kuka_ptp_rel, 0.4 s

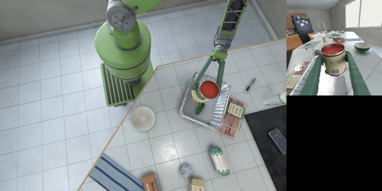R joints 16 53 104 111 -81 157, 429 -410 155, -51 -81 -29, -84 54 0, 100. Torso joints 96. Camera 51 -498 769, 5 22 -97, 97 -23 0

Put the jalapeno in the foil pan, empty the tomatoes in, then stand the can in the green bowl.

PTP_REL {A1 -4.73, A2 1.46, A3 -2.15, A4 2.50, A5 -1.24, A6 -0.25}
GRIP(88.1)
